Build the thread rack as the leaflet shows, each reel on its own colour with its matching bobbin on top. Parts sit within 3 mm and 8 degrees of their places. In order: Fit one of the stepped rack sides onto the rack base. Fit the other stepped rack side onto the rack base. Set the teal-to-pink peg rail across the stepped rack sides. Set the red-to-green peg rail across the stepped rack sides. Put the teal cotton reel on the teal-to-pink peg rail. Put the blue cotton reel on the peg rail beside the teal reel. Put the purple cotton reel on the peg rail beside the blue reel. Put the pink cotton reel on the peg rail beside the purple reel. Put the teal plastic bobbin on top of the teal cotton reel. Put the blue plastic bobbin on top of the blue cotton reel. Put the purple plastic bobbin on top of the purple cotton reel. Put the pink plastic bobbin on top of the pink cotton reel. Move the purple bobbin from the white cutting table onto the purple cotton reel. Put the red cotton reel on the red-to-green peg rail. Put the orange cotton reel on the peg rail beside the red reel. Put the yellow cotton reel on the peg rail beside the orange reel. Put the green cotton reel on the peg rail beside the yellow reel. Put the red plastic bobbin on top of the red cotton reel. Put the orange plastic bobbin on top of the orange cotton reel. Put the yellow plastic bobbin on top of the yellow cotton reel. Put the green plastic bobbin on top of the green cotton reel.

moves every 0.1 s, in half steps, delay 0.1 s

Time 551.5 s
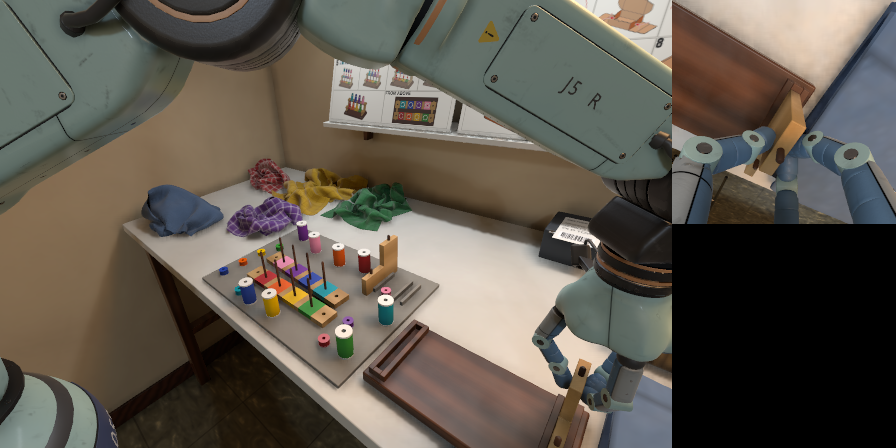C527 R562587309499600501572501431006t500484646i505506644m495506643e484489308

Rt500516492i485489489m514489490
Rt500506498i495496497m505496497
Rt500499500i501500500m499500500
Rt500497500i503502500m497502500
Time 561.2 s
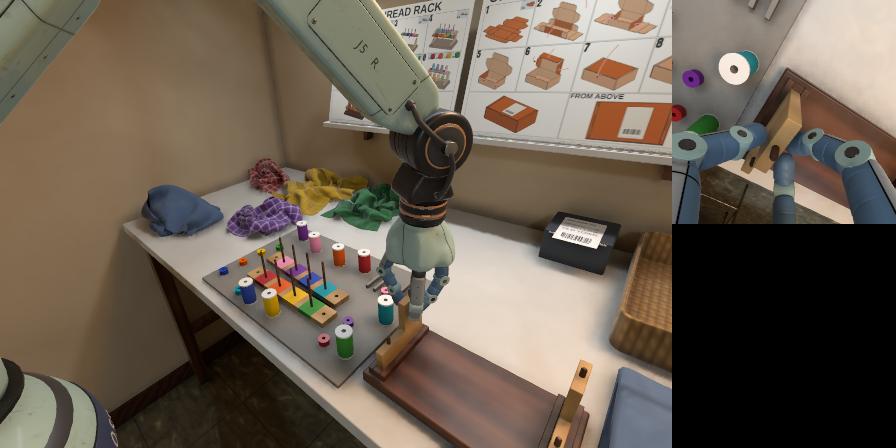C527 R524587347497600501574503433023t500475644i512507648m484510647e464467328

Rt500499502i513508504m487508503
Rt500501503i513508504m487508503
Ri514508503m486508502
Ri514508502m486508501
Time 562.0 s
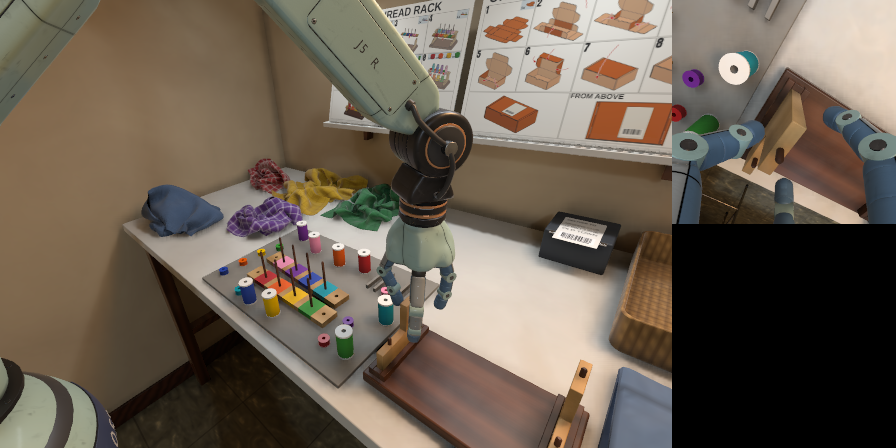C527 R524587346497600501574503433071t500473647i543525654m452528652e464467328

Ri509505498m489506497
Ri509505498m490506497
R499502497i508505497m491505496
Ri509505497
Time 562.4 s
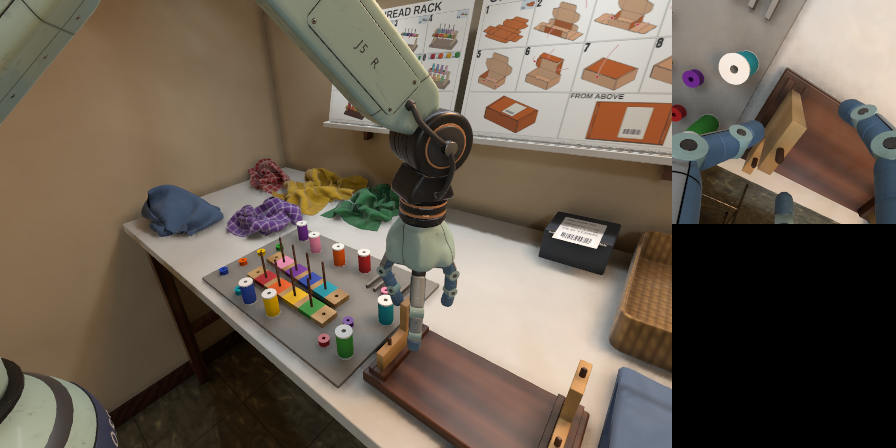C527 R524587346497600501574503433090t500473647i553531652m439535649e464467328

Ri509505497
Ri510505496
Ri507504497
hold
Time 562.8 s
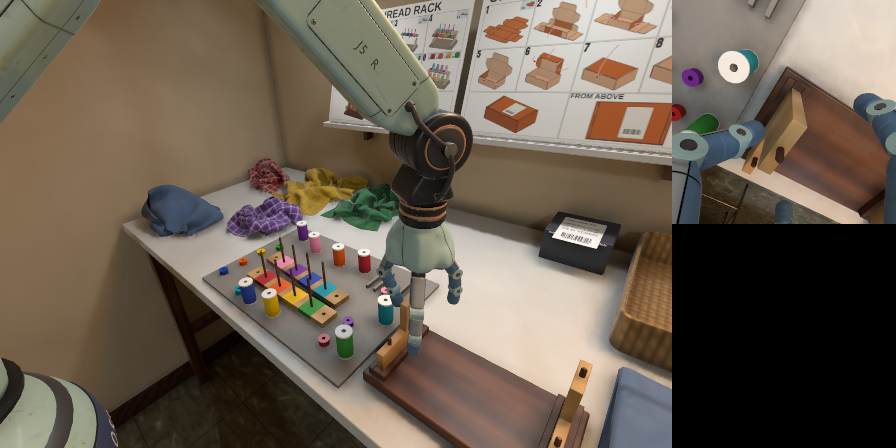C527 R524587346497600501574503433101t500473647i563536648m434538646e464467328

R500496500
R500488500
R500472500
R499458502
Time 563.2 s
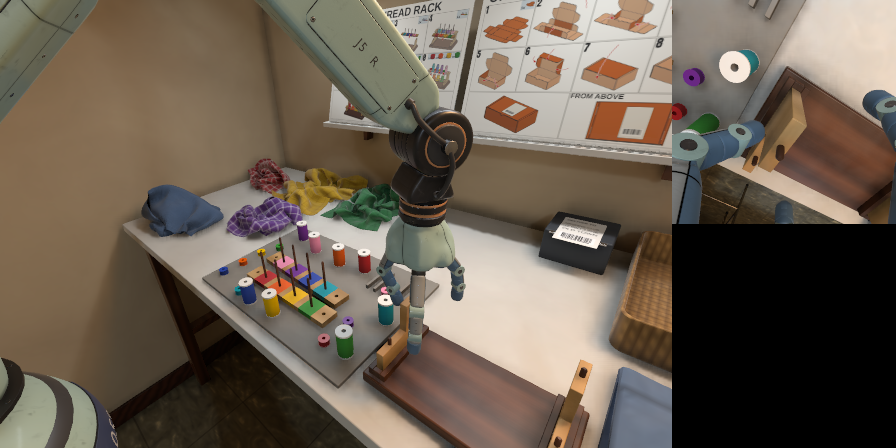C527 R524586346497600501574503433103t500474647i566538647m434538646e463465327

R491454511500496500500
R479458523500490500500
R461468544500476500500
R443478562500462500500
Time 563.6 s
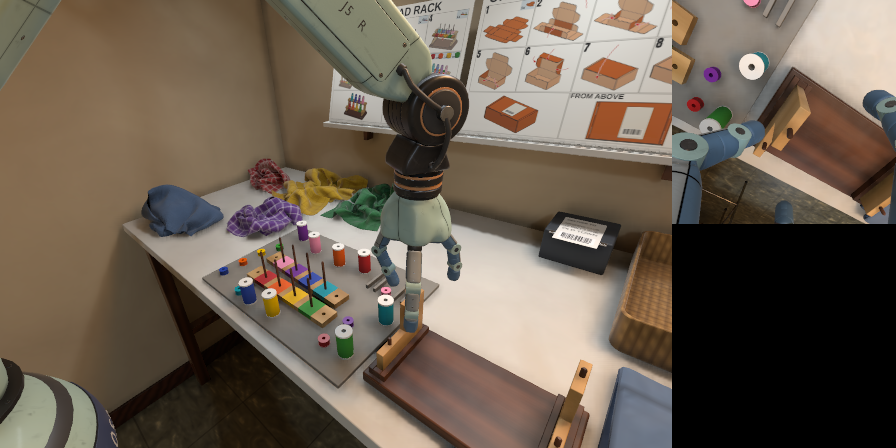C527 R520576350498600501578502437103t500474647i566538647m434538646e456459328

R433486571500452500500
R431492576499444502500
R430496578499438502500
R431500576502436501500
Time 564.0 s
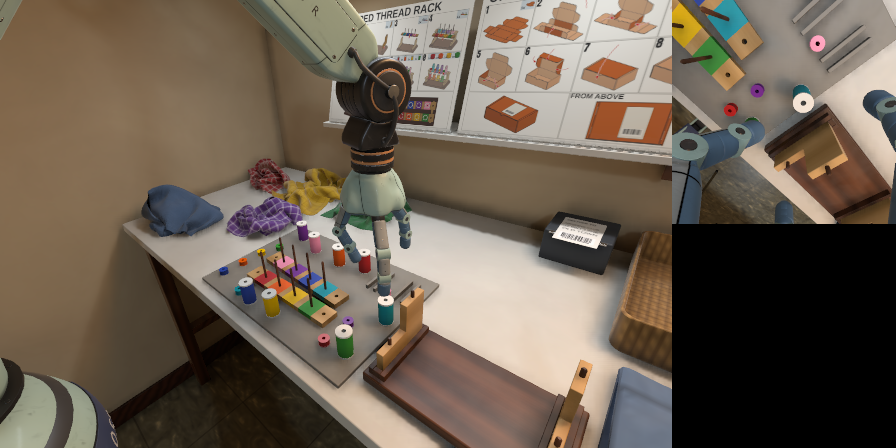C527 R506574365498600499596502471103t500474647i566538647m434538646e448456334

R430504574502434501500
R431506574502434501500
R431508574502436501500
R431512576502438501500
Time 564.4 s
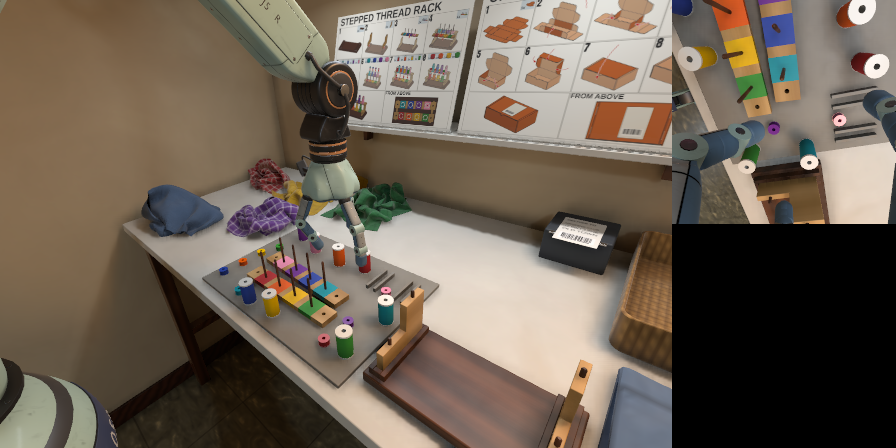C527 R491575381499600498598502520103t500474647i566538647m434538646e441455341

R432516573502442501500
R433520571501448503500
R442526561501458503500
R455530550502468501500
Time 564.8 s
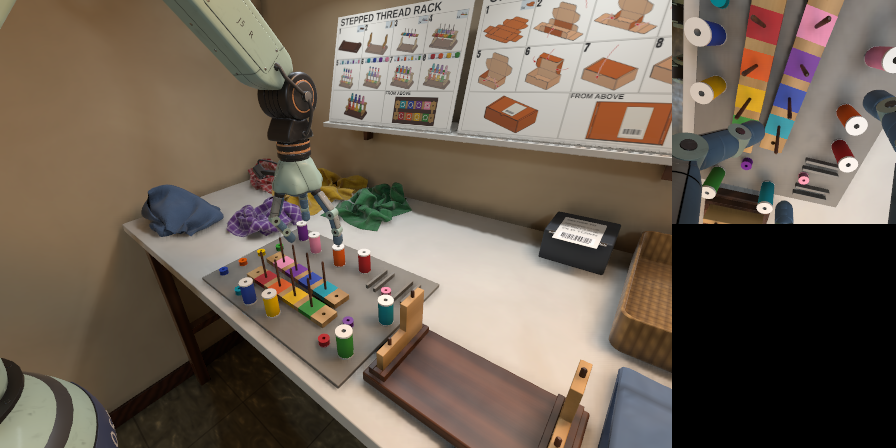C527 R476578397499600498581502558103t500474647i566538647m434538646e437458349

R473534530502482501500
R491536511
R499524502
R500508500
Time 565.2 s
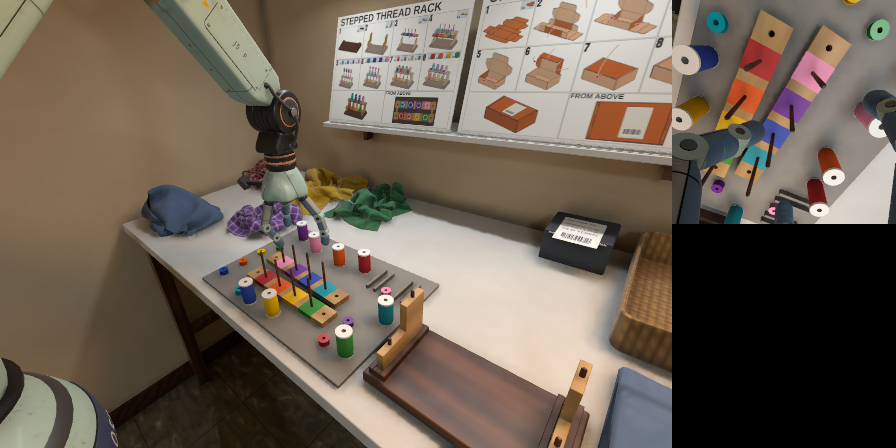C527 R471586402499600498574502567103t500474647i566538647m434538646e438461353

hold
hold
R500518500
R502538501
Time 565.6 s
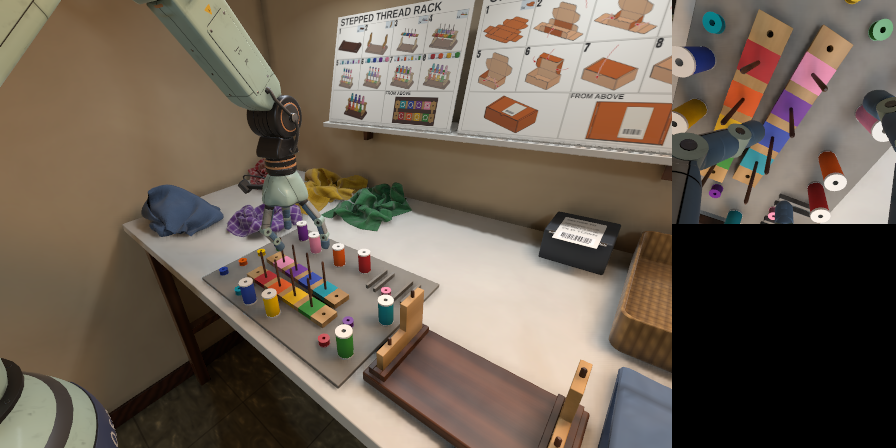C527 R471586402499600498574502567103t500474647i566538647m434538646e438462354

R503558499
R503570499
R500566500
R500550500
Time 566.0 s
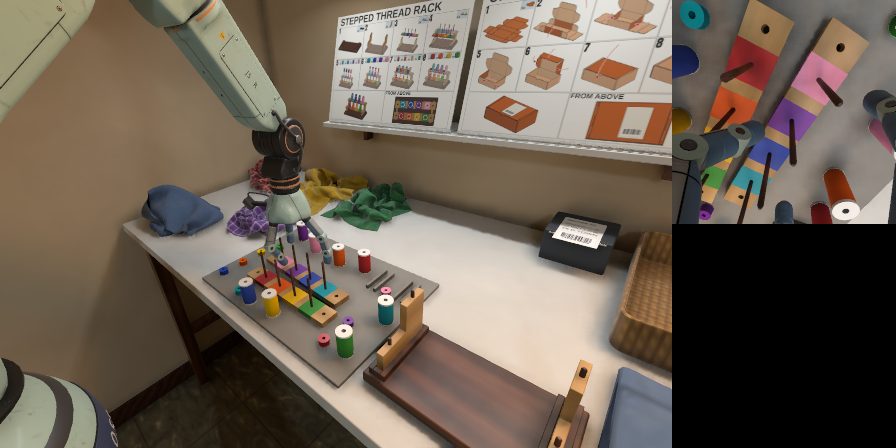C527 R471599402498600498574502567103t500474647i566538647m434538646e442470359

R498534499
R498522499
R500510500
hold
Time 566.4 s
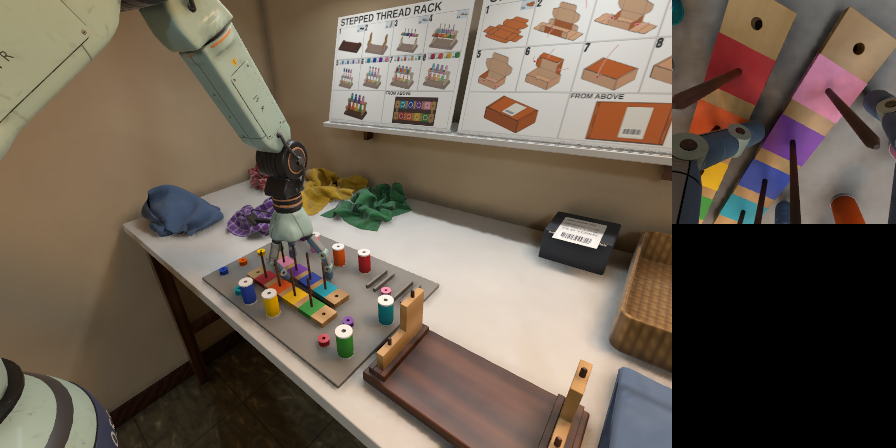C527 R471606402498600498574502567103t500474647i566538647m434538646e444473362

R500500500
hold
Rt500504501
hold
Rt500504501
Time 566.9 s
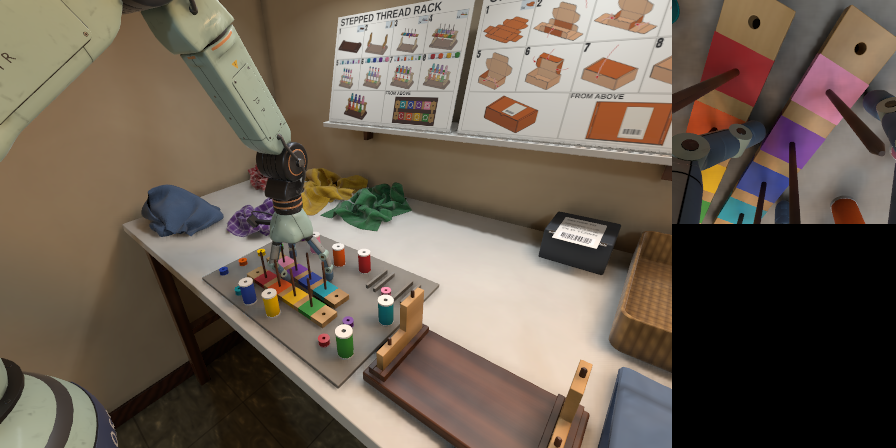C527 R471606402499600498574502567101t500476648i566538647m434538646e444473362

Rt500506500
Rt500507499
Rt500507499
Rt500508498
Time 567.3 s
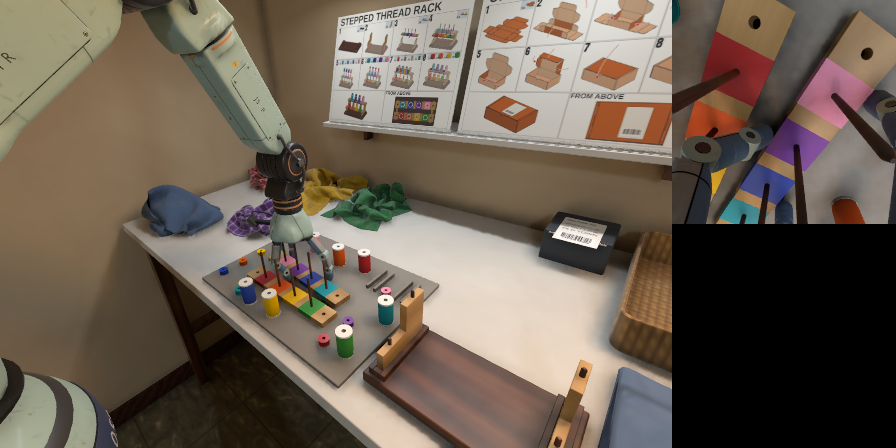C527 R471606402499600498574502567097t500483647i566538647m434538646e444473362

Rt500508497
Rt500508497
Rt500507498m500499501
Ri500497501m500497502
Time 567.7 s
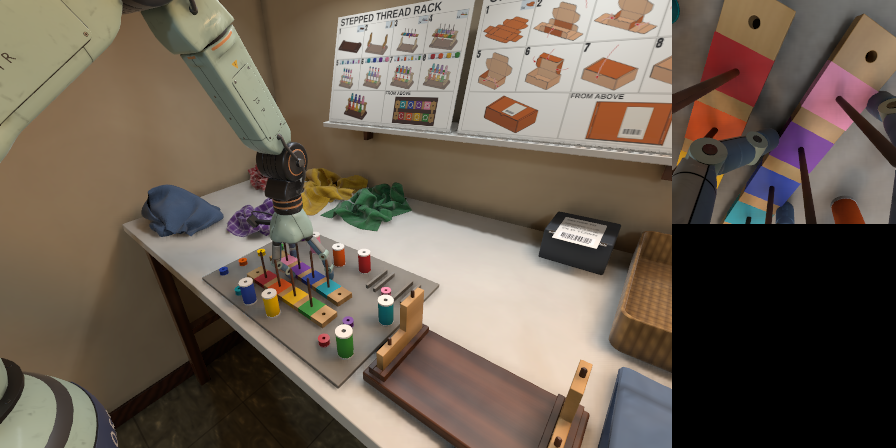C527 R471606402499600498574502567096t500487646i566540646m434540646e444473362

Ri499495501m500495502
Ri499493502m501493502
Ri498492501m501493501
hold
R500496500
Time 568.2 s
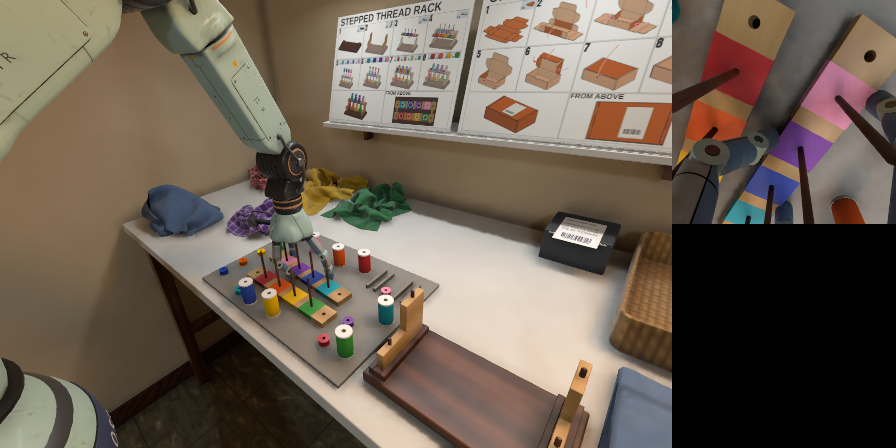C527 R471606402499600498574502567095t500486648i566538647m434538647e444473362

R500478500
R503456497500502500500
R514434489500510500500
R525424474500522500500
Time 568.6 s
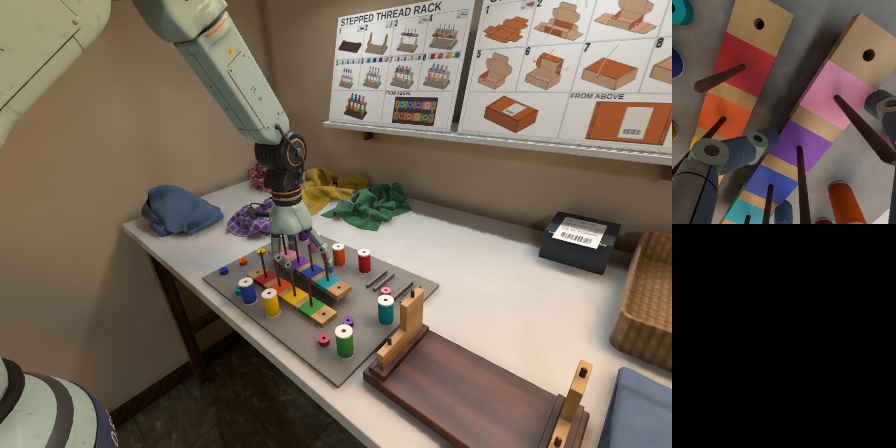C527 R472598401499600498576502565095t500486648i566537647m434538647e442468358

R540428459500540500500
R554436448500558500500
R558450445499566502500
R558460445497568501500
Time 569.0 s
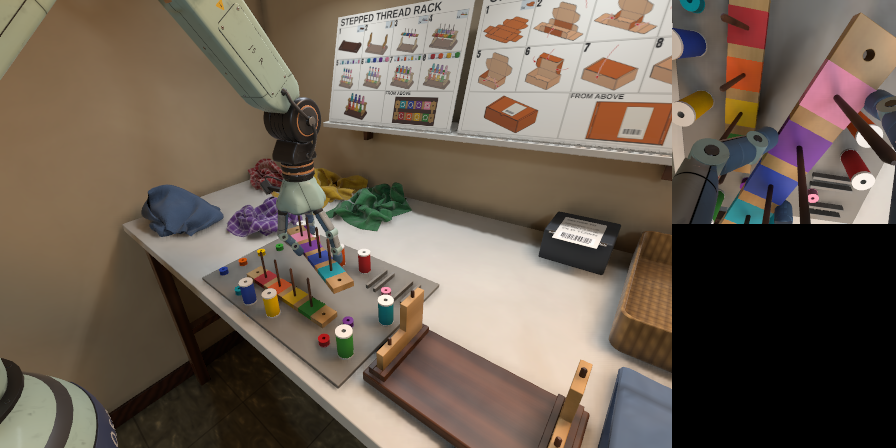C527 R483584391498600500595502531095t500486648i566537647m434538647e443459347

R554468448498566499500
R553472450498564499500
R552476449500566500500
R551480451500566500500
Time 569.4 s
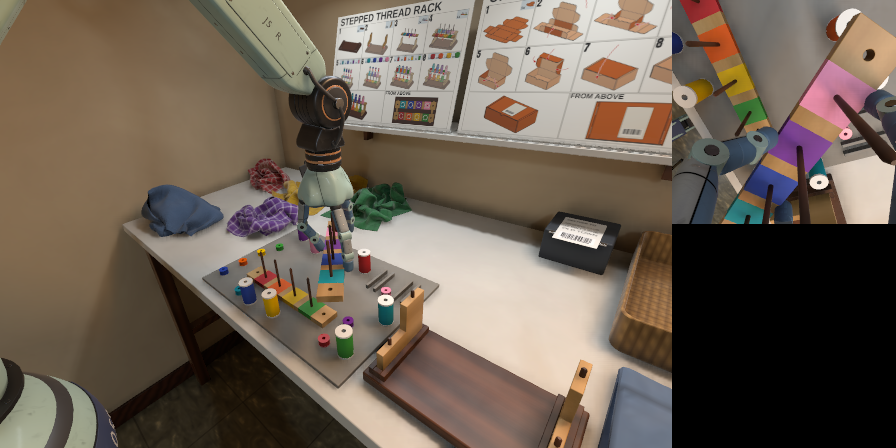C527 R494578380497600501598503482095t500486648i566537647m434538647e446457340

R550482452498566499500
R550484452498566499500
R548486452500566500500
R548488452500566500500
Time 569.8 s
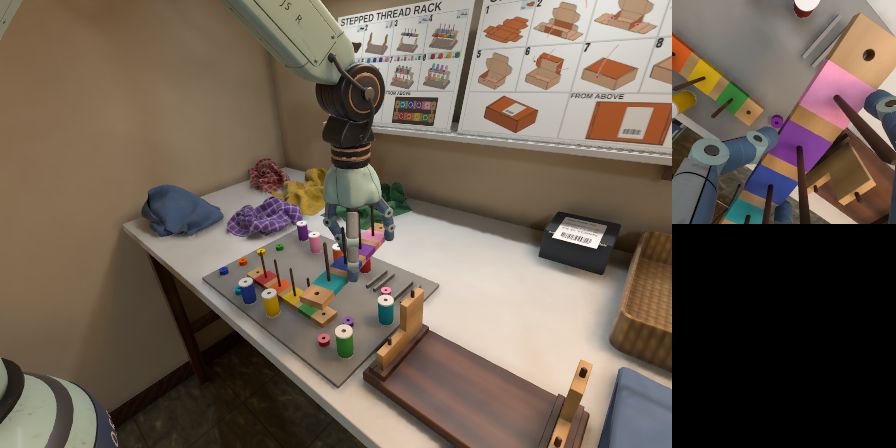C527 R505574369497600502577503436095t500486648i566537647m434538647e449457334

R550490452498566499500
R550492452498566499500
R551492451498566499500
R550494448500568500500
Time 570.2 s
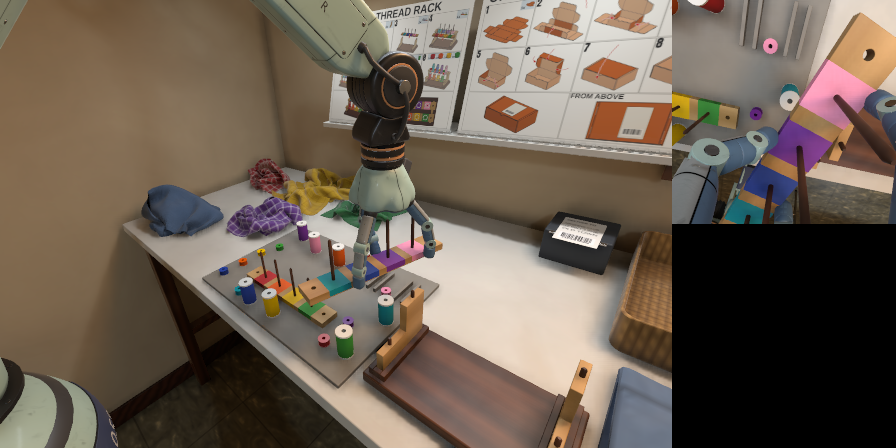C527 R516572359499600503537503407095t500486648i566537647m434538647e453458330

R552496449501566498500
R554498448498568499500
R554500448498566499500
R556504444498566499500
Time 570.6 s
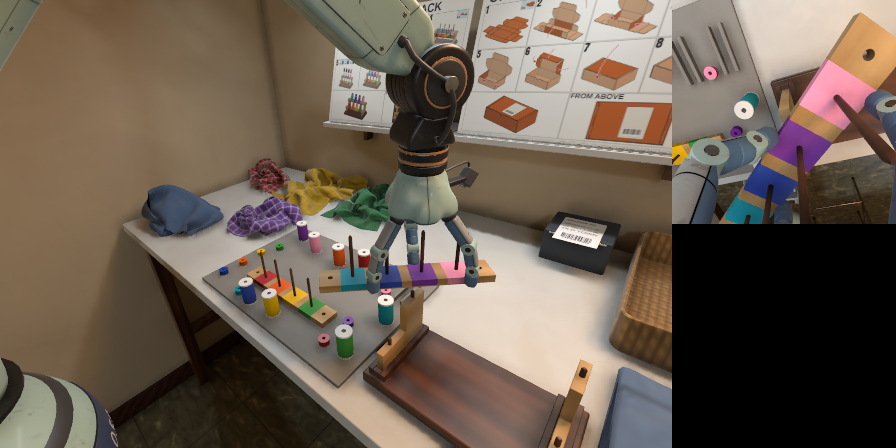C527 R528572348500600503487503401095t500486648i566537647m434538647e459461325

R562504440501566498500
R564506437501564498500
R564506437498560499500
R559508443498550499500
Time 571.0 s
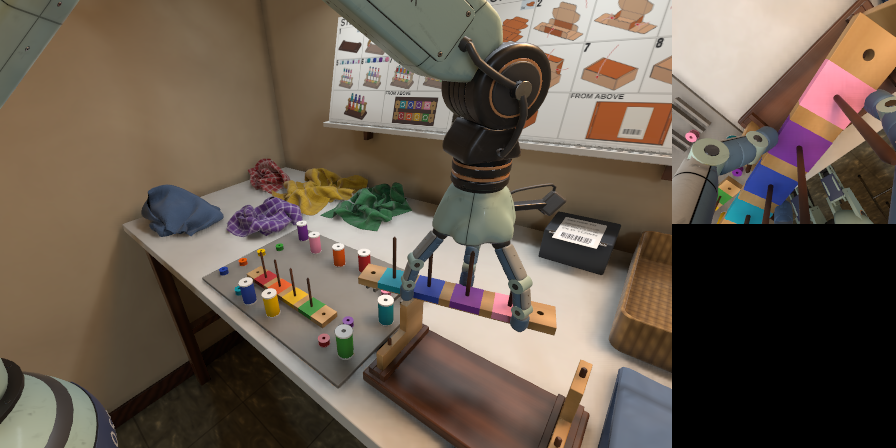C527 R542573334502600503442504418095t500486648i566537647m434538647e467466320

R542512460498532499500
R524516476500514500500
R509512489500504500500
hold
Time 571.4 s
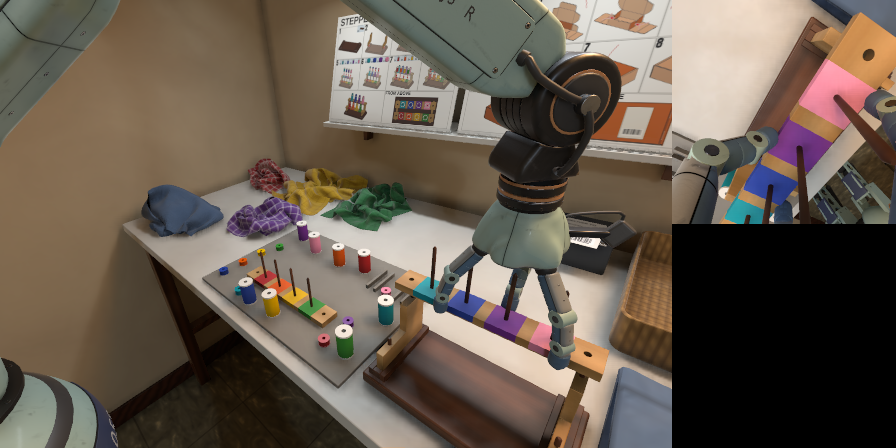C527 R548576328502600503431504428095t500486648i566537647m434538647e471471317

R499500502499500497500
hold
hold
R500502500502500501500
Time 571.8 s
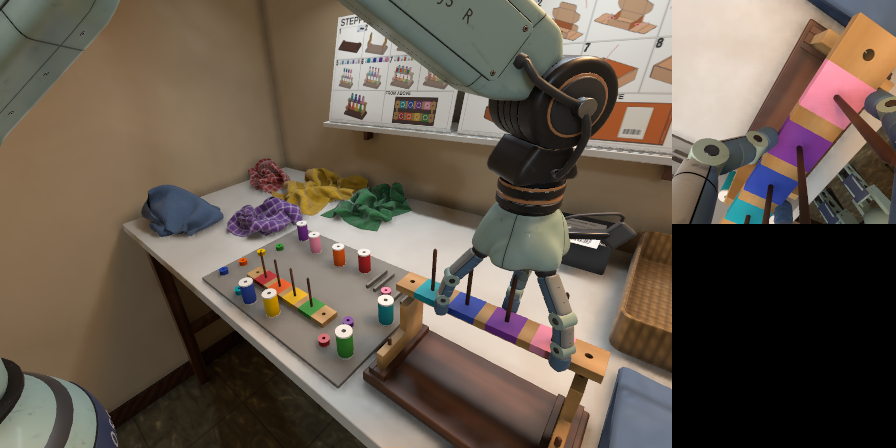C527 R548576328504600502431504428095t500486648i566537647m434538647e471471317

R501506498
R501508498503500499500
R500508500
R500508500
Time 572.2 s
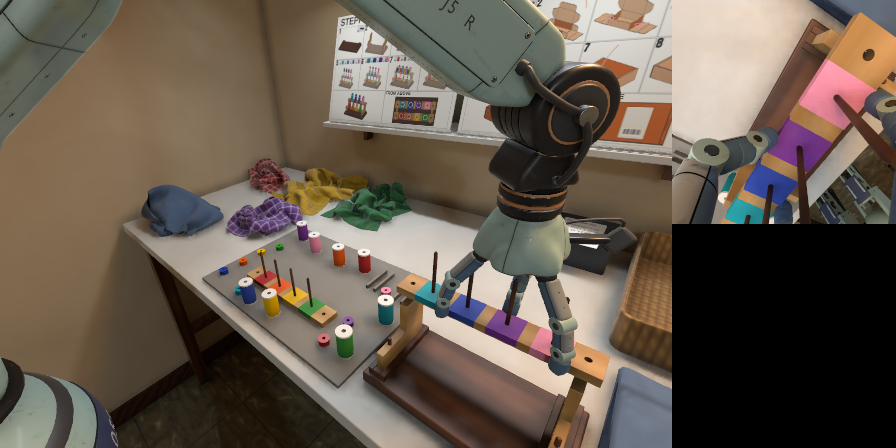C527 R548577328504600504431505428095t500486648i566537647m434538647e472471317

R500508500
R500510500
R500512500
R500510500
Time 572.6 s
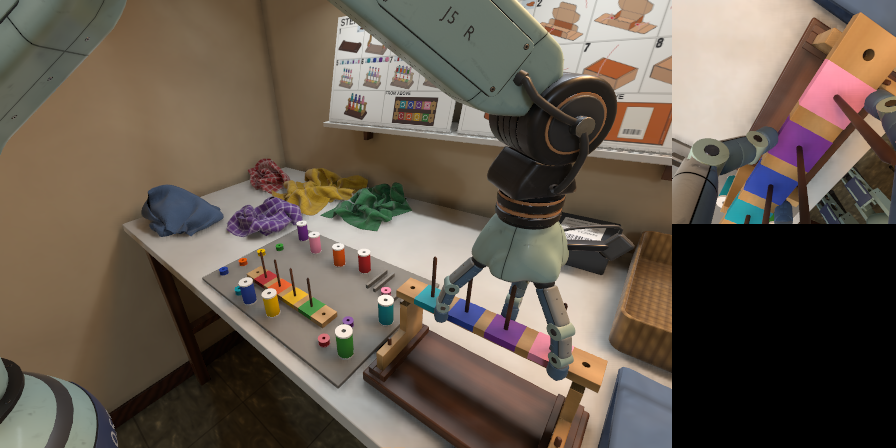C527 R548579328504600504431505428095t500486648i566537647m434538647e472472317

R500506500
hold
hold
R500500500t500496499i500501500m500501499
Ri500502500m498502498
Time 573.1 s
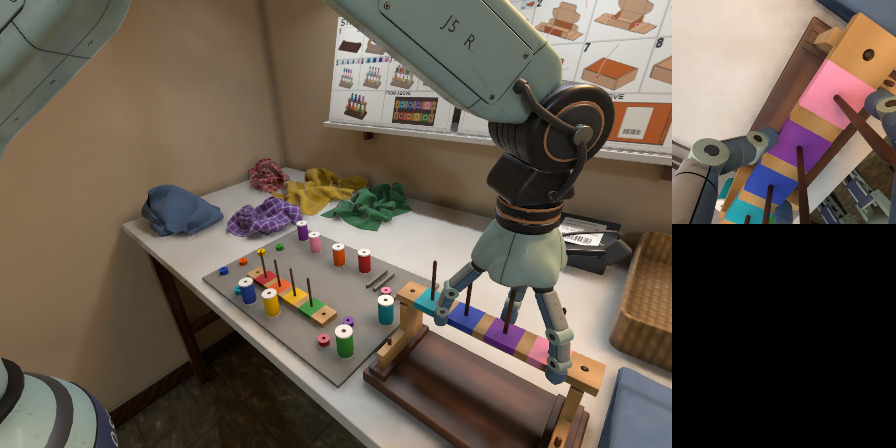C527 R548580328504600504431505428096t500485648i566537647m434538647e473473317

Rt500496499i500503500m498503498
Rt500496499i500501500m499501499
Rt500496499m501500500
Rt500495500i500499500m501499501
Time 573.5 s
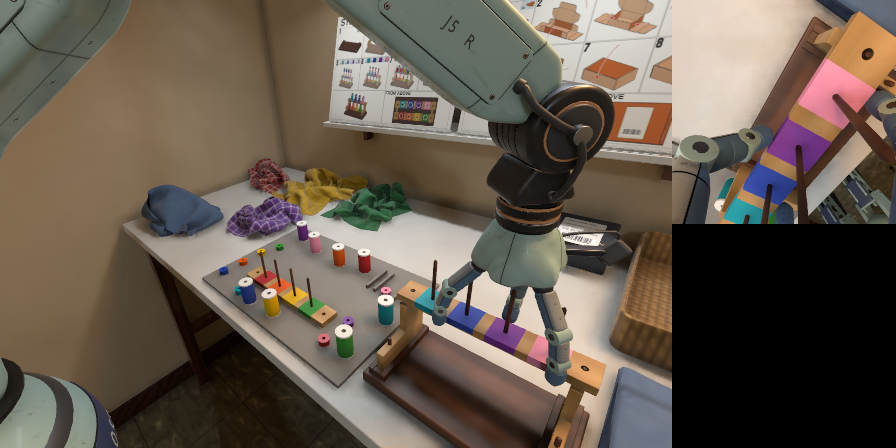C527 R548580328504600504431505428101t500480646i566540646m433540646e473473317

Rt500493500i500499500m501499501
Rt500495501m501499501
Rt500497500
hold
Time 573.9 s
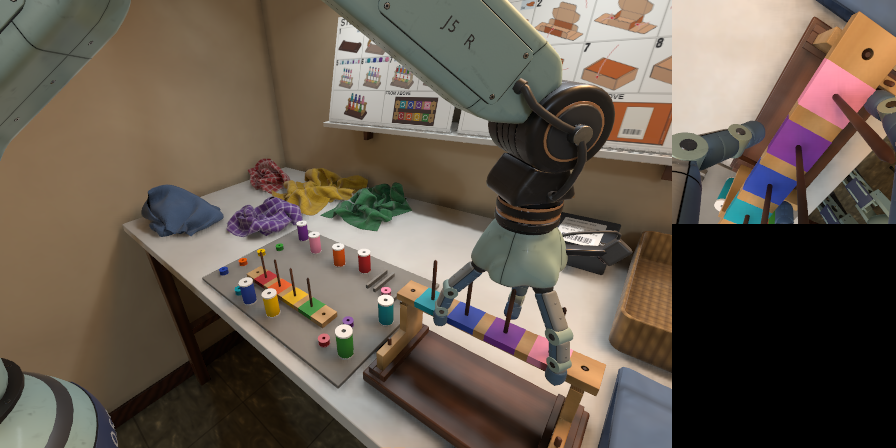C527 R548580328504600504431505428104t500473646i566539647m434539647e473473317

hold
R498498499
R496490498t500501500
R496472498
R496452500500498500500
R482436511499484502500
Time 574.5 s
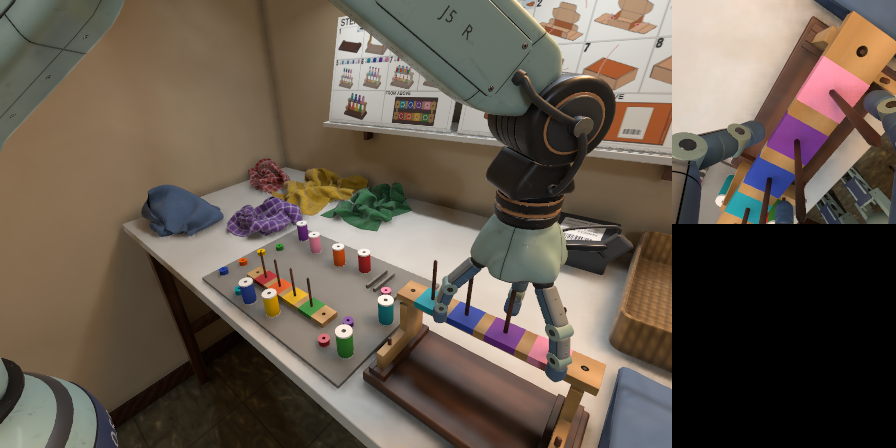C527 R548576328504600504431505428103t500474646i566539647m434539647e470469317

R464426526499468502500
R447428540500454500500
R434432549500444500500
R428438553499438502500
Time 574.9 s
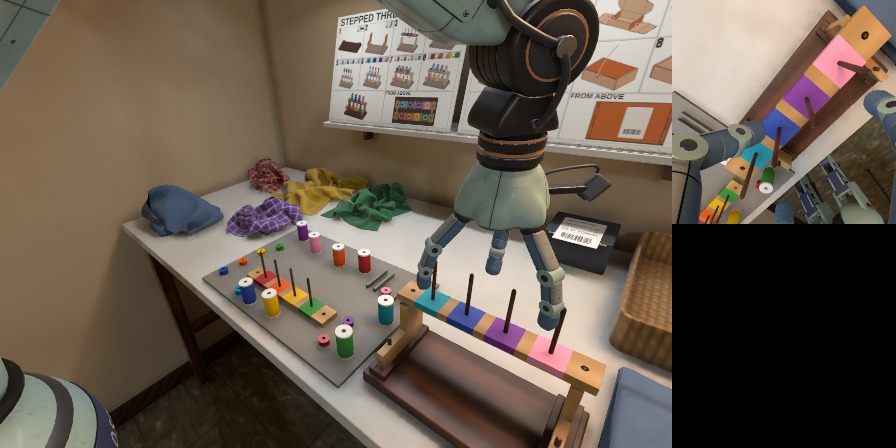C527 R539561334503600504452505412103t500474646i566539647m434539647e459458319

R428446553499434502500
R428452553501432503500
R429456551501432503500
R429462551499432502500
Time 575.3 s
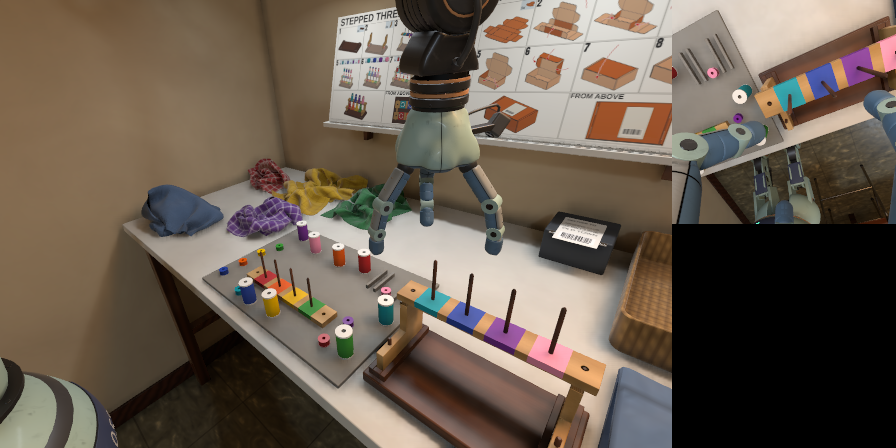C527 R525551344501600504493504400103t500474646i566539647m434539647e449451321

R429468551499430502500
R429476549499432502500
R431480550502432501500
R430484552502430501500
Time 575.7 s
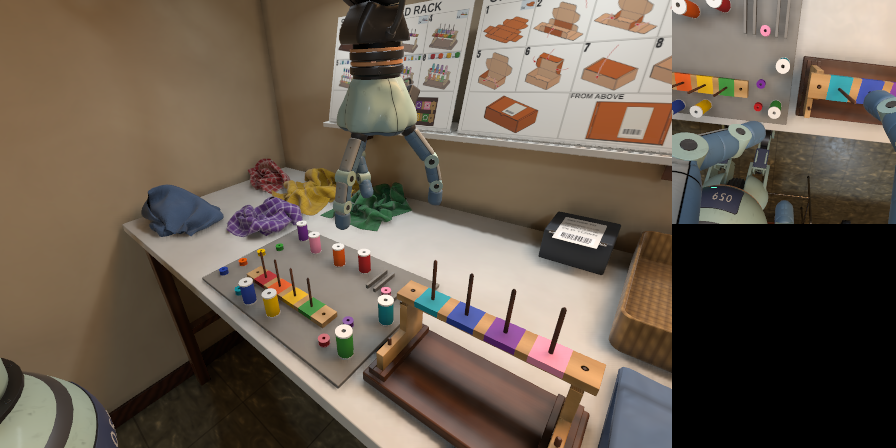C527 R507543356499600503549503413103t500474646i566539647m434539647e435444322

R429490551499430502500
R429496551499432502500
R430500552502432501500
R430508552502432501500
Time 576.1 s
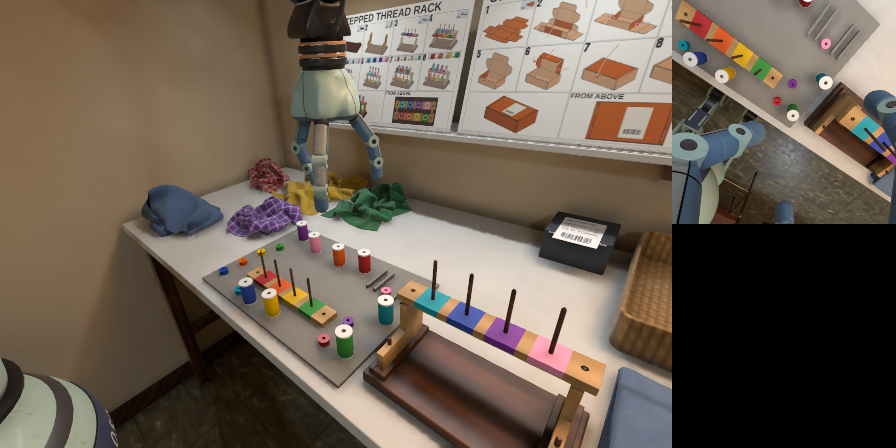C527 R492541367498600501586503449103t500474646i566539647m434539647e427442323

R426518552500430500500
R429530549500432500500
R435544547502432501500
R444564541501432503500
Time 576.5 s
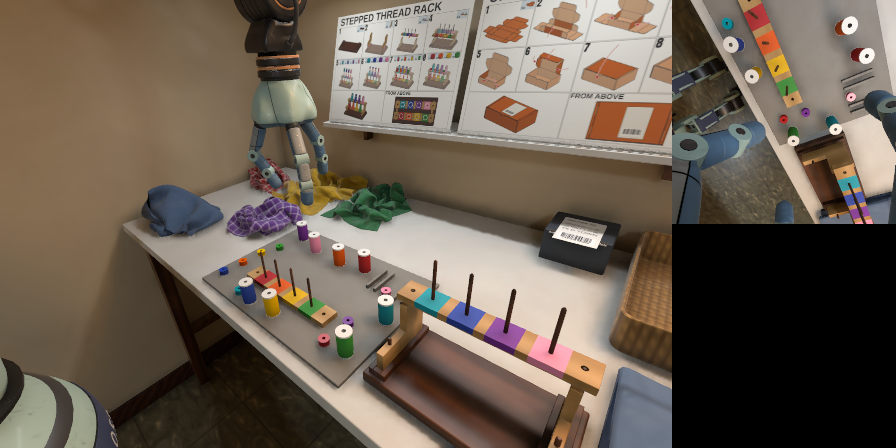C527 R476546378498600499600502499103t500474646i566539647m434539647e424441326

R451580535500432500500
R461594528502434501500
R471600520502438501500
R482604511502442501500
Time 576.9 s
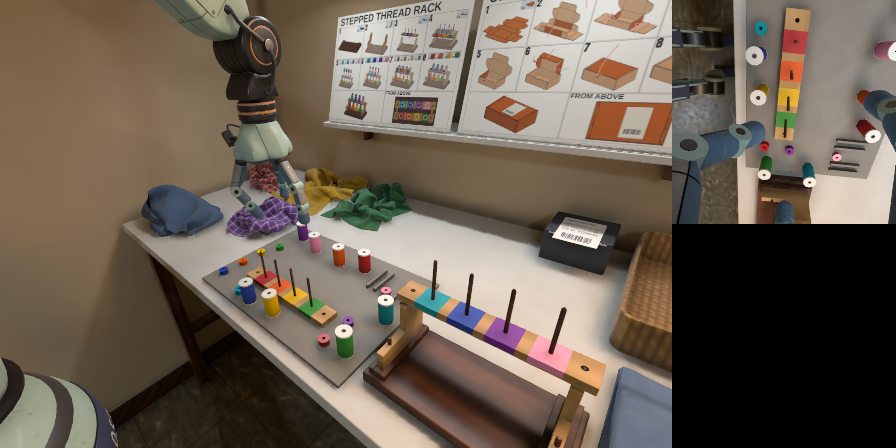C527 R466564385498600498588503547103t500474646i566539647m434539647e428446336

R490602507502450501500
R495582502502470501500
R498556499501488498500
R498528499
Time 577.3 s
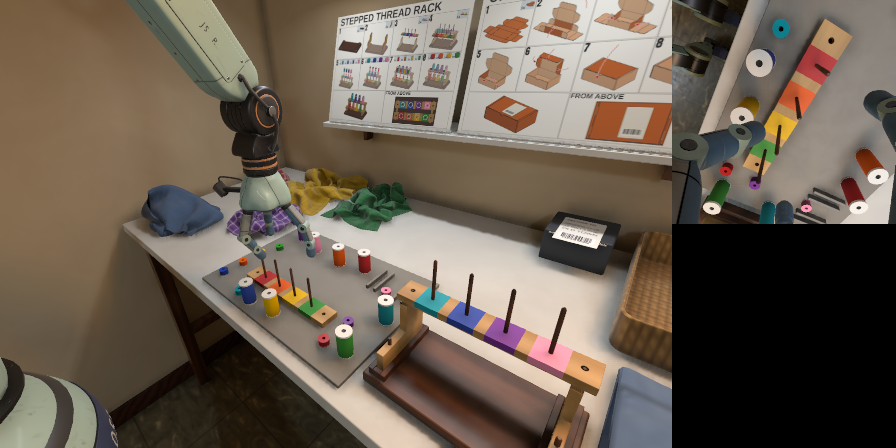C527 R464584386498600498570503571103t500474646i566539647m434539647e434454345

R500508500
hold
hold
hold
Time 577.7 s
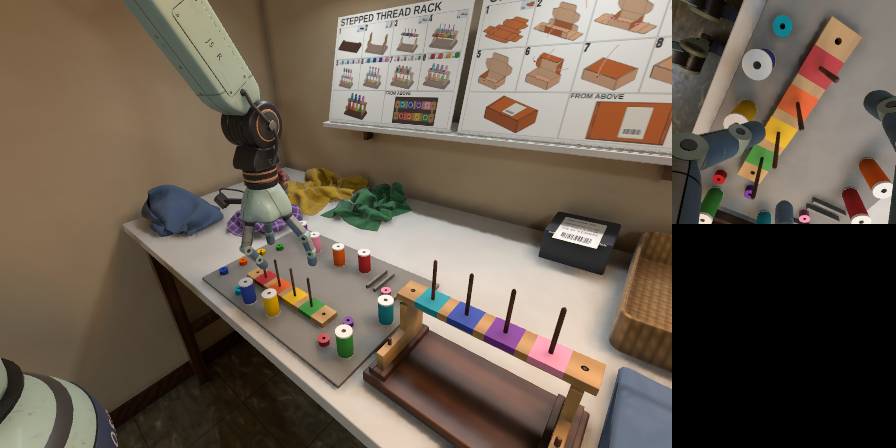C527 R464586386499600498570502572103t500474646i566539647m434539647e434454345

hold
R500518500
R500538500
R502560501
R502570501
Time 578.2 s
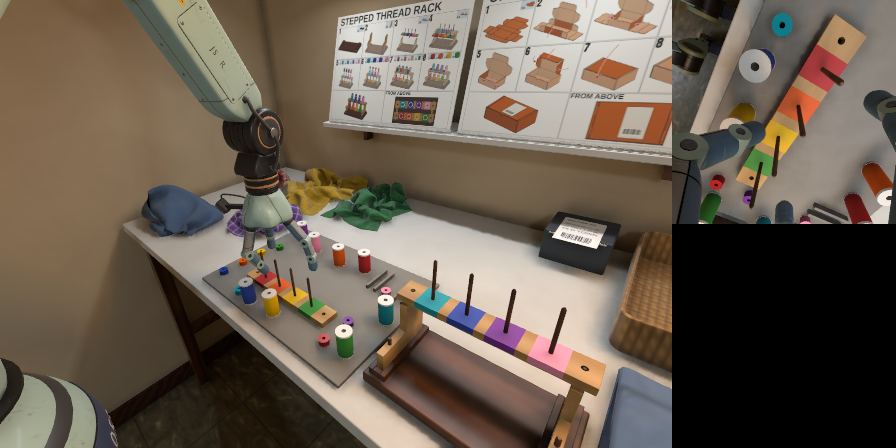C527 R464592386499600498570502572103t500474646i566539647m434539647e438458349

R500564500
R498552499
R498536499
R500522500
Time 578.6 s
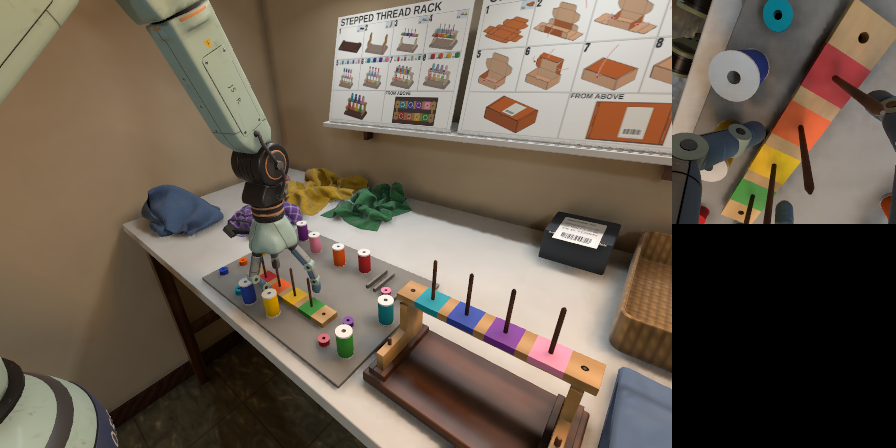C527 R464605386499600498570502572103t500474646i566539647m434539647e442466355

R500508500
hold
R500500500
hold
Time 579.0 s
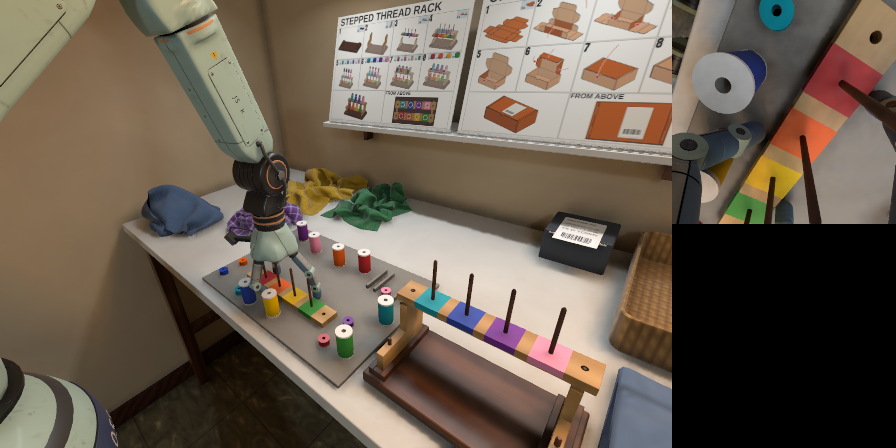C527 R464606386499600498570502572103t500474646i566539647m434539647e442466356

R500500500499500502500
hold
Rt500502502
Rt500503501
Rt500504501
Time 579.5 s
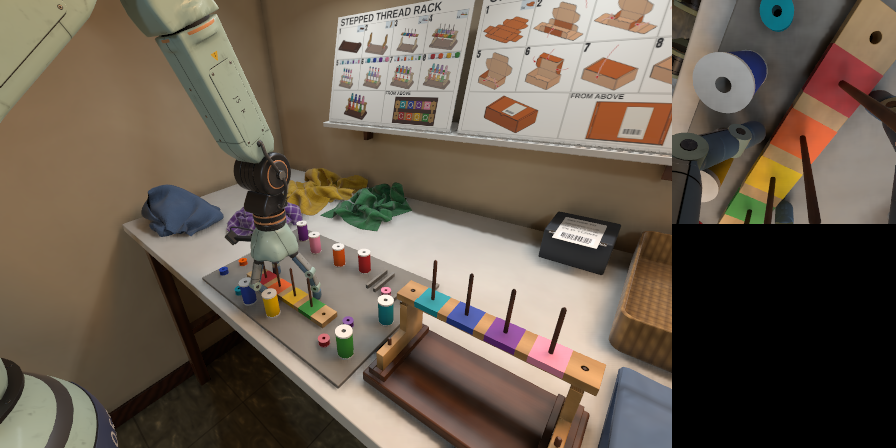C527 R464606386498600498570503572103t500475647i566539647m434539647e443467356

Rt500506500
Rt500506499
Rt500507499
Rt500508498
